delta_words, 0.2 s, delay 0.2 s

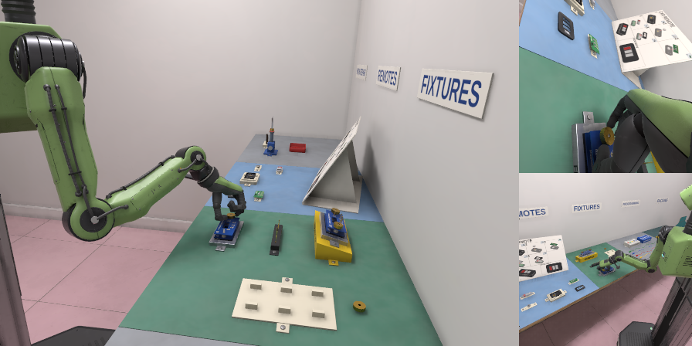R -62 447 912, 22 94 -25, 75 0 66, 17, tips 17 25 106, 17 69 108, 6 44 74, -10 40 66. Base. Camera 475, 1 31 95, 100 -4 0

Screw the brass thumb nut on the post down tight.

R right 1 tipaway 0 close 8t501505500i501493499m500500500r500500500 B500500500
